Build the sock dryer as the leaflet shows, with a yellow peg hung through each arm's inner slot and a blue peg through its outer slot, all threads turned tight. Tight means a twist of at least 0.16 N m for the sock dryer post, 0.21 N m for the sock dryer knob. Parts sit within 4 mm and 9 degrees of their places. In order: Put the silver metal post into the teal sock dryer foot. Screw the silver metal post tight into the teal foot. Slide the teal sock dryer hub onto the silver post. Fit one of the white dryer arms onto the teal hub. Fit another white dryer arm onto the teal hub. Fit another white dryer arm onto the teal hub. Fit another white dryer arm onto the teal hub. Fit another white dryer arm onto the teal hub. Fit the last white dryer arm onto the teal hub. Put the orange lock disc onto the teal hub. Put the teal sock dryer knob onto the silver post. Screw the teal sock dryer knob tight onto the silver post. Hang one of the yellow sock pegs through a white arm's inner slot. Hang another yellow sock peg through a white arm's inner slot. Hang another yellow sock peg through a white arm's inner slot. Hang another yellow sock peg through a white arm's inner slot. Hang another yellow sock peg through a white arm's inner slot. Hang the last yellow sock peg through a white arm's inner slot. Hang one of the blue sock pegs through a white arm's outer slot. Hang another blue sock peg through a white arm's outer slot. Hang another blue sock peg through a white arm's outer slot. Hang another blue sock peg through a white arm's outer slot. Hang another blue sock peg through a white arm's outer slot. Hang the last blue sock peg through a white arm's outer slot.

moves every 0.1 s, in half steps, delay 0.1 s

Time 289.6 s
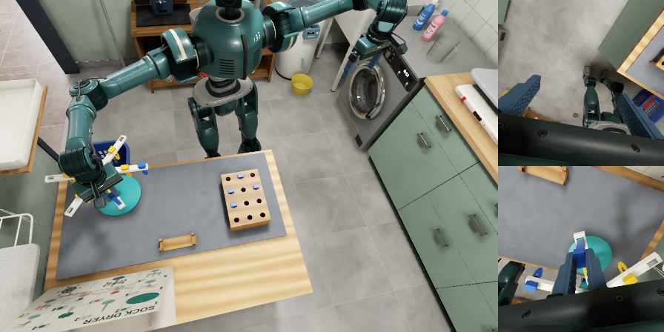C560 R412700336500600500425500434014e390664406 L609656440500600500412500452110e618628510

R500512500
R500528500
R500540500
R500544500
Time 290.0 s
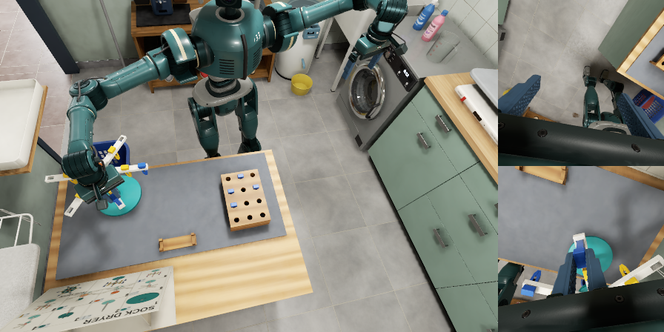C560 R412704336500600501425500434014e389664406 L609656440500600500412500452110e618628510

R500540500
R499532498500500500510
R499516498
R500504500
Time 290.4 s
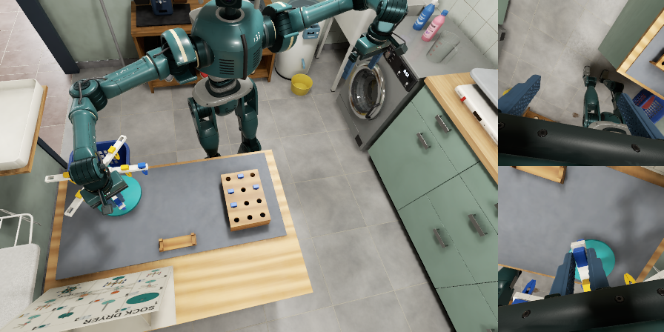C560 R411712336500600501425500434022e388665407 L609656440500600500412500452110e618628510

hold
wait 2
R500488500
R503476501500498500509
R517472506500494500500
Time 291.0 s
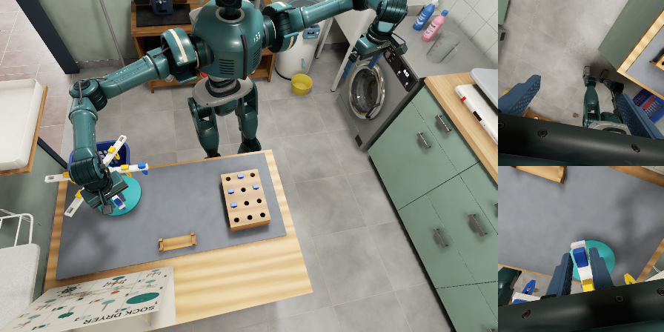C560 R411711336500600501425500434024e388665407 L609656440500600500412500452110e618628510

R537476511500490500500
R566488519500484500500
R592502525500476500500
R612514532500470500500
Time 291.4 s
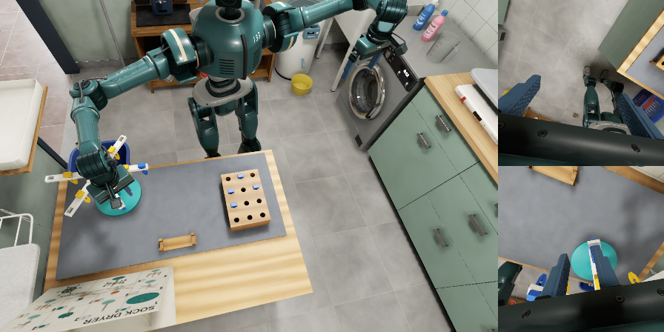C560 R420707339500600500430500428033e389665406 L609656440500600500412500452110e618628510

R623524537500468500500
R627534537500468500500e530506466
R626538535500468500500e542506459
R626542535500466500500e549514456
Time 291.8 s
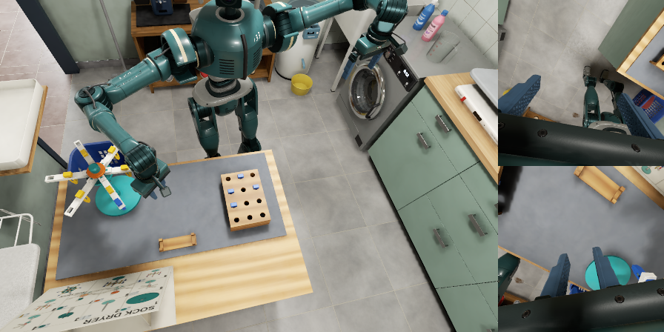C560 R447712347500600500449500414033e395666401 L609656440500600500412500452110e618628510

R627546537500466500500e562518451
R629548536501466497500
R629548536501466497500
R627550537500466500500
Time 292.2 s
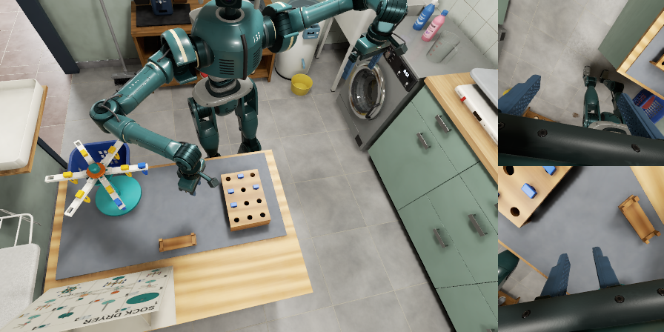C560 R475722355500600500474500404033e408670390 L609656440500600500412500452110e618628510

R627548537500466500500
R627546537499468498500
R625544536499468498500
R617540533499470498500
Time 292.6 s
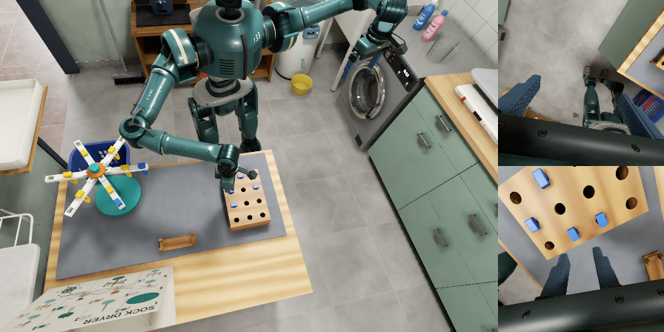C560 R504733364500600500499500400033e430677381 L609656440500600500412500452110e618628510

R603536530499474498500
R574528522500480500500
R546520514500488500500
R522510506499494498500
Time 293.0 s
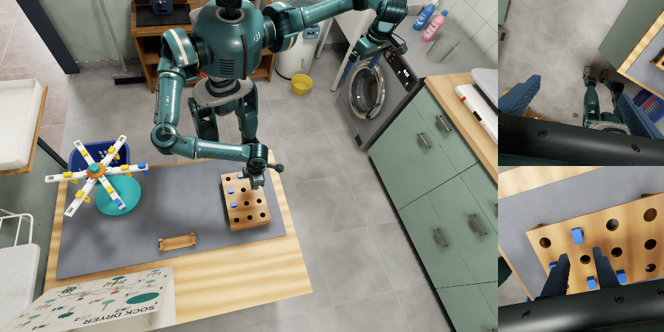C560 R526741371500600500520500402033e451681380 L609656440500600500412500452110e618628510

hold
hold
hold
R499510498
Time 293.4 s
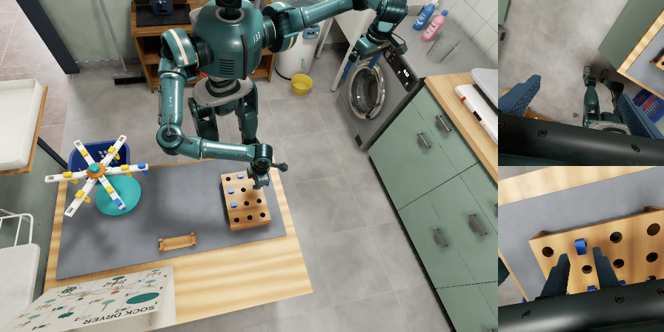C560 R528742372500600500522500402033e453682380 L609656440500600500412500452110e618628510

R500522500
R500532500500502500500
R502534499
R500530500
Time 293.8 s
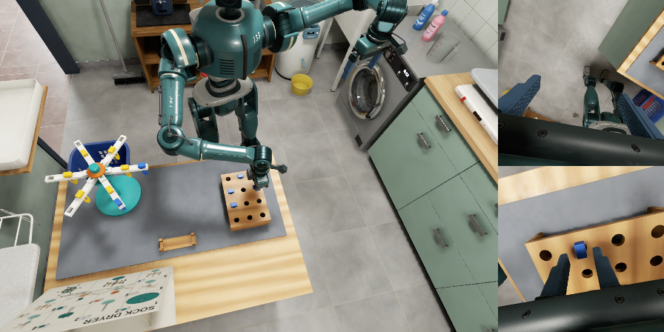C560 R528746371500600500522500402033e454684381 L609656440500600500412500452110e618628510

R500520500
R500512500
R500506500
hold
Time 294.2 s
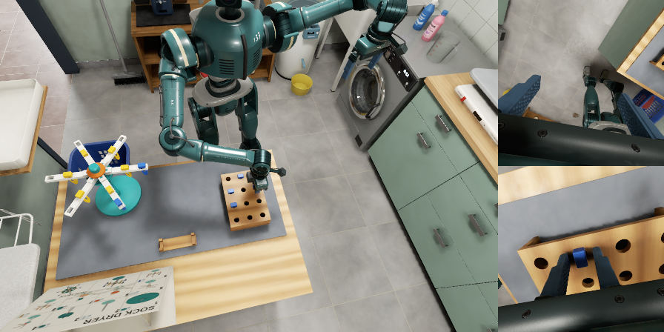C560 R529751372500600500521500402033e454686381 L609656440500600500412500452110e618628510

hold
R499500498498500501466
hold
hold
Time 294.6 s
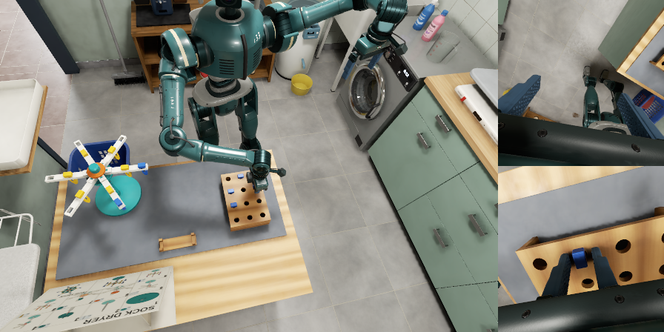C560 R528751371500600499521499402026e454686381 L609656440500600500412500452110e618628510

hold
hold
hold
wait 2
R500478500
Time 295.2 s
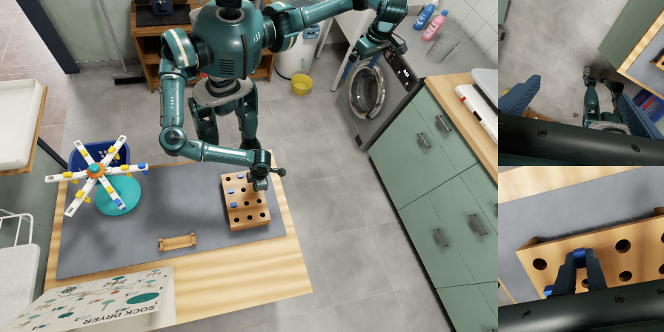C560 R529751371500600499521499402014e454686381 L609656440500600500412500452110e618628510

R501456502
R501438502
R496428500501502502500
R480422499502508499500
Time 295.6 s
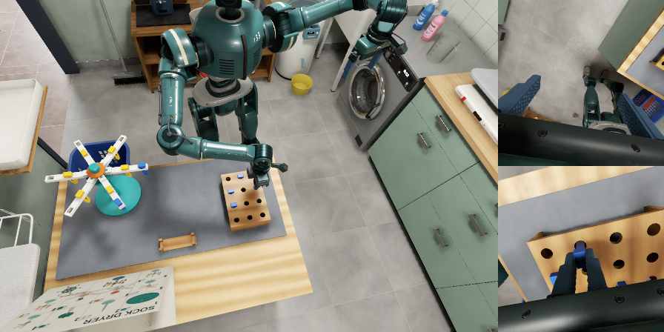C560 R528741372500600499521499402014e454683380 L609656440500600500412500452110e618628510

R462424498502516499500
R432430497500530500500e436462496
R404438498500544500500
R382444501501552502500
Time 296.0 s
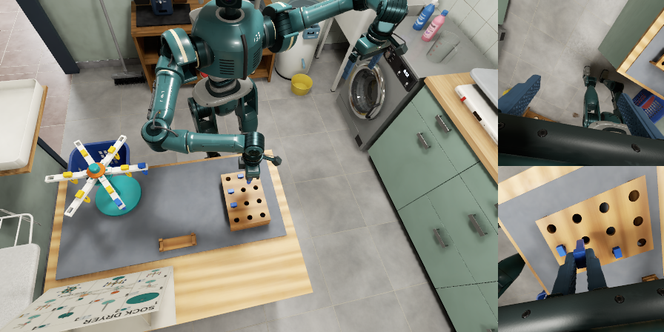C560 R517724371501600499503499400014e445675379 L609656440500600500412500452110e618628510

R372448504501556502500
R369450508502560499500
R369454512503560501500
R370456516501560502500
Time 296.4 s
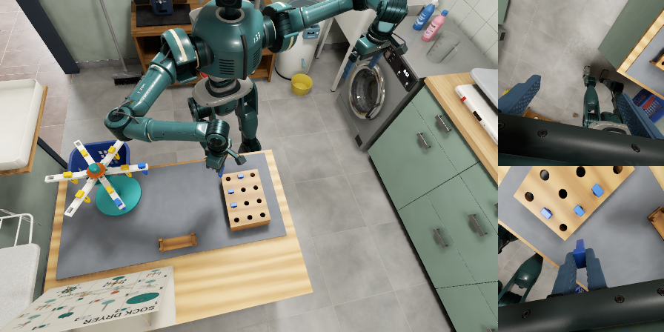C560 R489712372501600499461500408014e419669385 L609656440500600500412500452110e618628510

R372458519501560502500
R372460524503560501500
R371462528502560499500
R373466532500560500500
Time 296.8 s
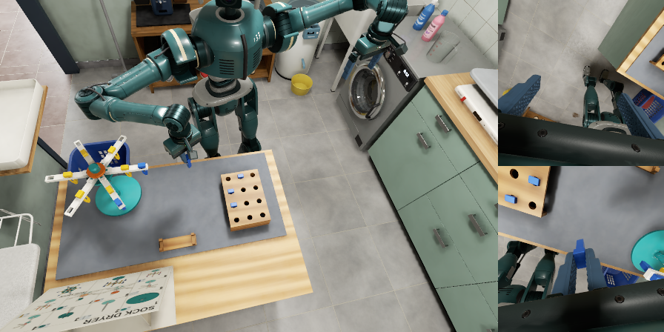C560 R461703376501600500424500435014e395665401 L609656440500600500412500452110e618628510

R374468536501558502500
R377470541503558501500
R378474545502560499500e452494625
R379480547500560500500e464482635
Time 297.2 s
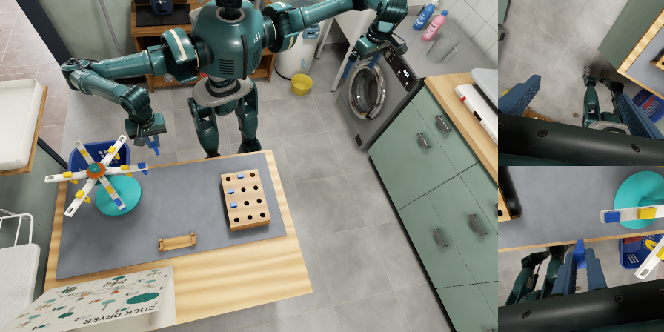C560 R433696384500600500403500475014e377662426 L609656440500600500412500452110e618628510

R380486551500560500500e479456646
R391490551503554501500e496438640
R404496545501548502500e511446617
R431510532501536502500
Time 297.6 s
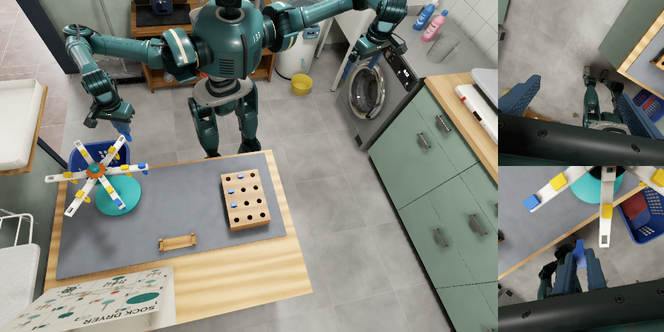C560 R408693395500600500402500518014e372654457 L609656440500600500412500452110e618628510

R457518522500522500500
R479514511500510500500
hold
hold
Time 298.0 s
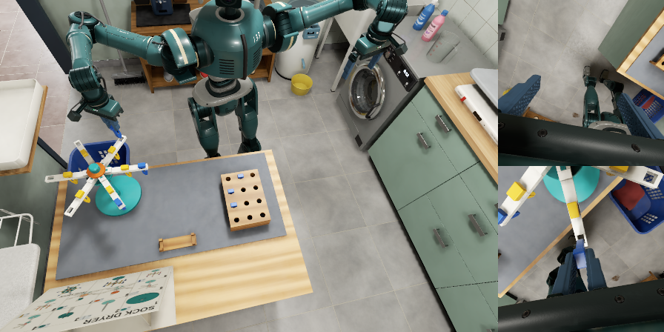C560 R399696399500600500405500532014e374650470 L609656440500600500412500452110e618628510

hold
hold
R500506500
R499510498
R499510498
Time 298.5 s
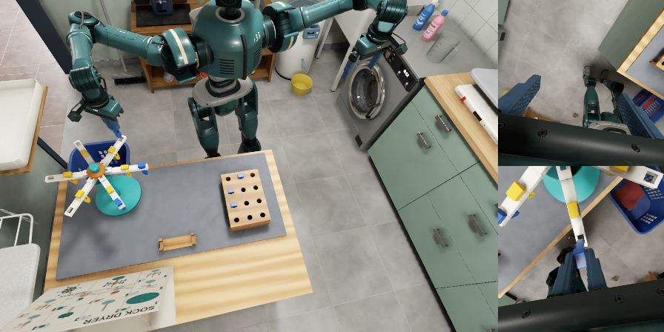C560 R399696399500600500405500532014e374651470 L609656440500600500412500452110e618628510

R500510500
R500512500
R500510500
R500506500
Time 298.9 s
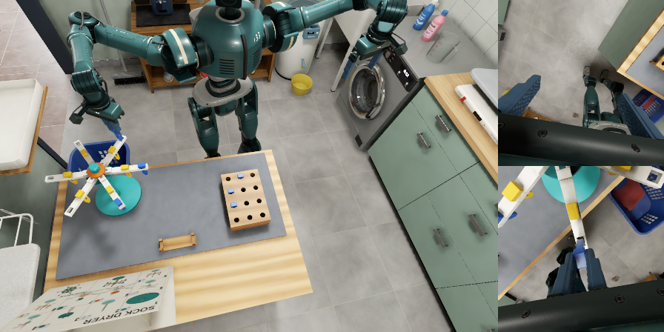C560 R399699399500600500405500532014e374651470 L609656440500600500412500452110e618628510

hold
hold
R500512500
R500526500
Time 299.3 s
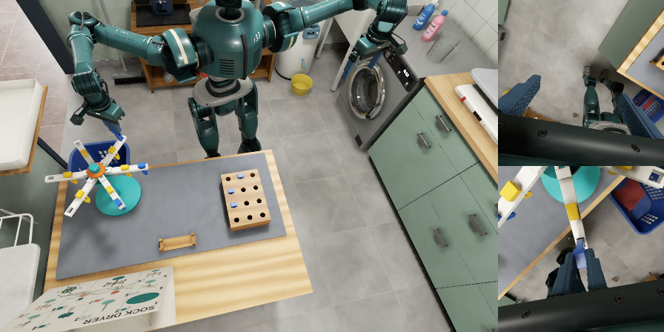C560 R399700399500600500405500532014e374651470 L609656440500600500412500452110e618628510

R500540500
R500546500
R500540500
R500530500498500501510
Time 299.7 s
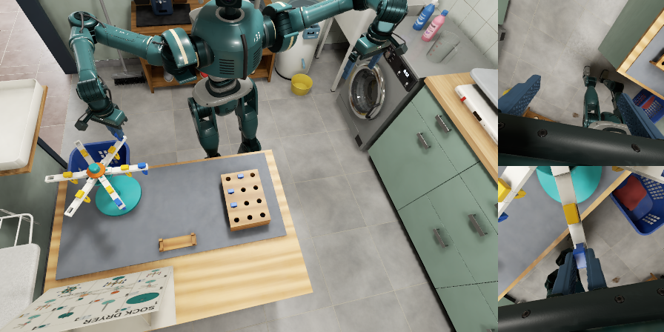C560 R399708399500600500405500532014e374651470 L609656440500600500412500452110e618628510

R500516500
hold
hold
hold
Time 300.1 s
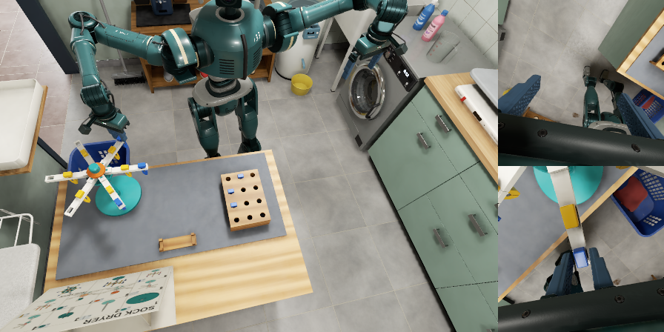C560 R399712399500600499405500532024e374651471 L609656440500600500412500452110e618628510

R500500500
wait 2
R515470490500490500509e496506484
R535442479500480500500e493504466
R562452466501466497500e490506437
R585478455500452494500e492512411
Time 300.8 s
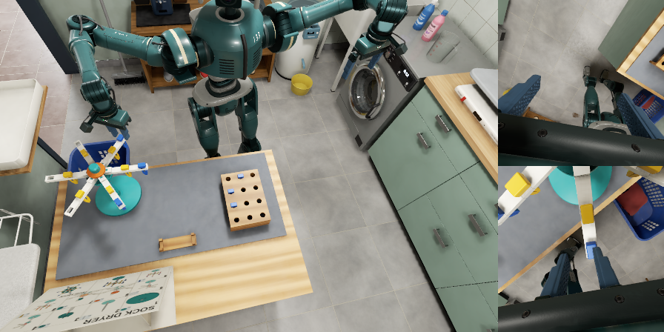C560 R404704396500600499402500522033e373652467 L609656440500600500412500452110e618628510

R604500447498442490500e496520394
R615514449496436491500e505526384
R622528455494434491500
R624538460493434492500
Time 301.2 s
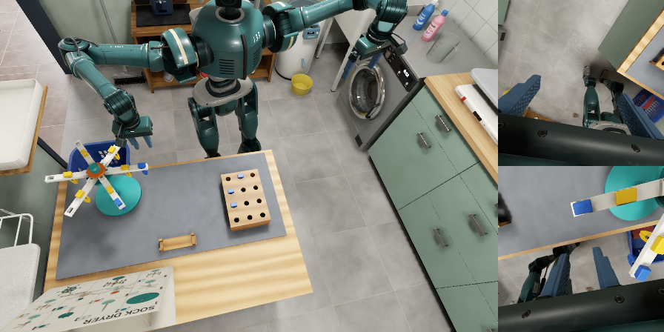C560 R428705385507600499403506476033e373656444 L609656440500600500412500452110e618628510

R623546468493434494500
R621552473491434495500
R623556478492434497500
R623558485492434501500
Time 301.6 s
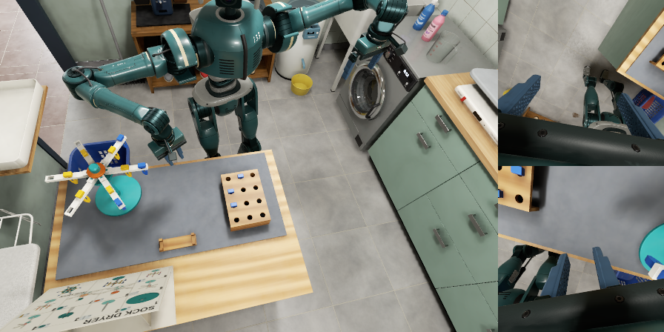C560 R456716379511599499428508431033e381663418 L609656440500600500412500452110e618628510

R624560493493434505500
R625562499494434507500e606550405
R623558506495434509500
R623554511496434510500
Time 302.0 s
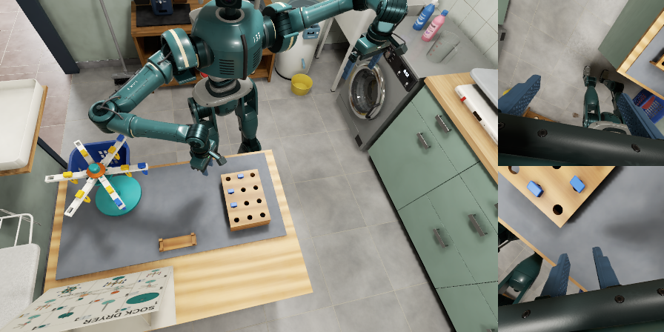C560 R484729378508600500471502404033e402674395 L609656440500600500412500452110e618628510

R614552516496440510500
R601546520497448510500
R573536516500462504500
R547526509499476503500
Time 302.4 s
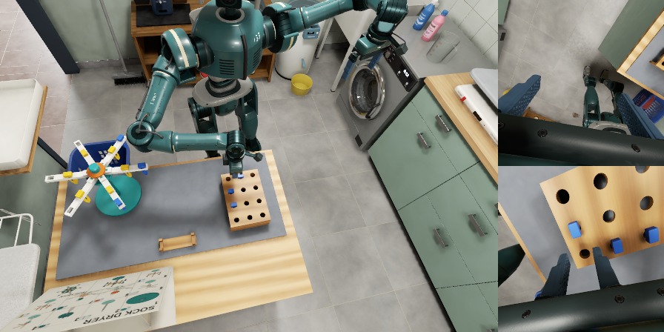C560 R508740382500600500514500401033e430683383 L609656440500600500412500452110e618628510

R521514504500488500500
R505504502
hold
hold
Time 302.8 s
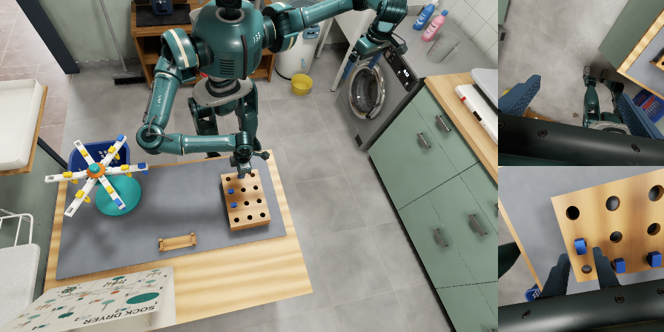C560 R512742383500600500522500403033e437685382 L609656440500600500412500452110e618628510

hold
hold
R500512500
R502522499
R502530499498502501500
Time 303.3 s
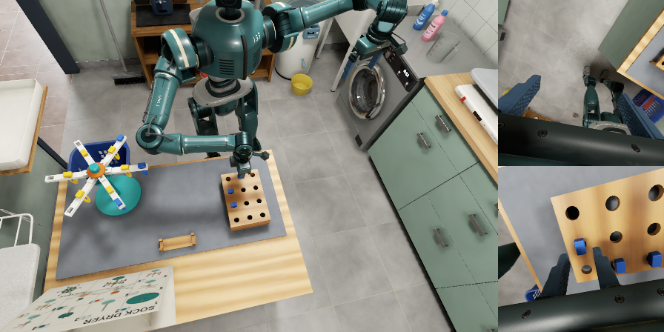C560 R512743383500600500522500402033e437686382 L609656440500600500412500452110e618628510

R502532499
R501528502
R500520500
R500512500
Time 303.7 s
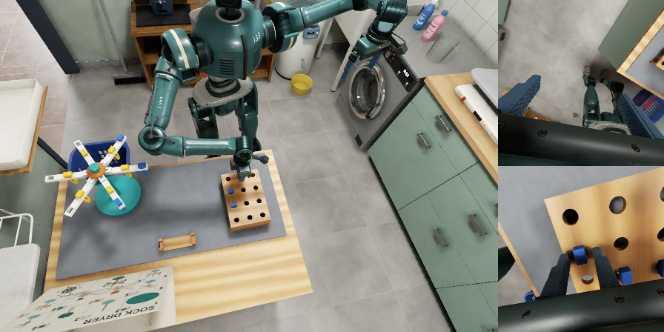C560 R512750383500600499521499402033e438688383 L609656440500600500412500452110e618628510

R500506500
hold
hold
R500500500500500500466
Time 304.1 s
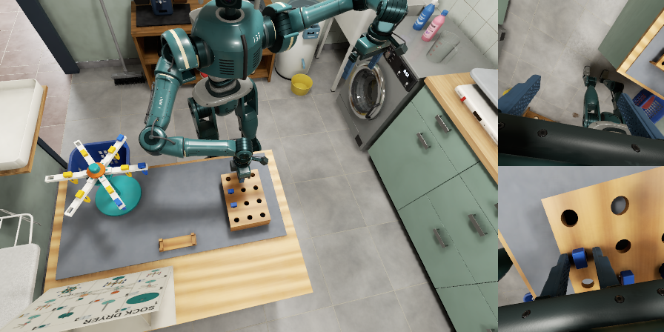C560 R512751383500600499521499402033e438689383 L609656440500600500412500452110e618628510

hold
hold
hold
hold
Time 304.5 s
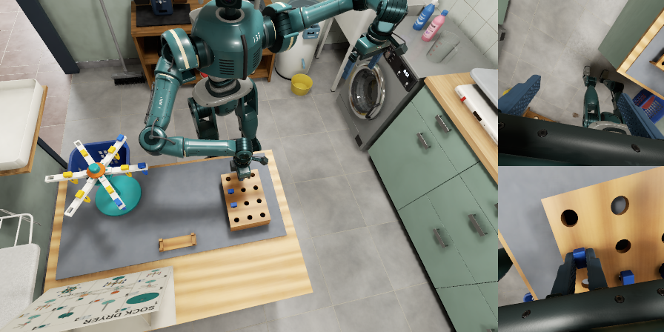C560 R512751383500600499521499402015e438689383 L609656440500600500412500452110e618628510

hold
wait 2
R501480502
R501456502
R500438500
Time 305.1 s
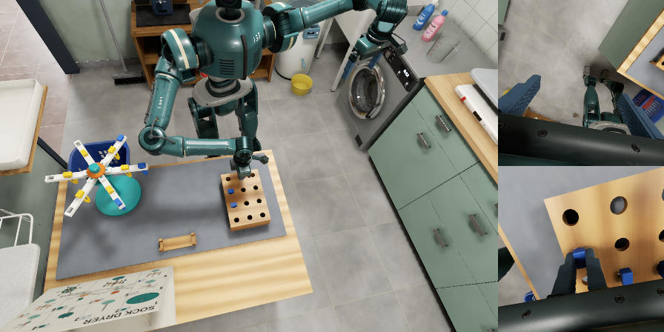C560 R513748384500600499521499402014e438688383 L609656440500600500412500452110e618628510

R497428499
R483422494500506500500
R464424486502516499500
R436430476503528501500e444458505
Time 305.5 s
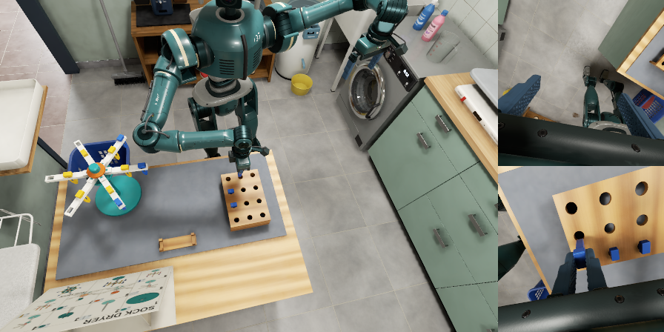C560 R510732382500600499518499402014e436682381 L609656440500600500412500452110e618628510

R411434467502538506500
R394438461502546506500
R381444457502552506500
R379448456502554506500
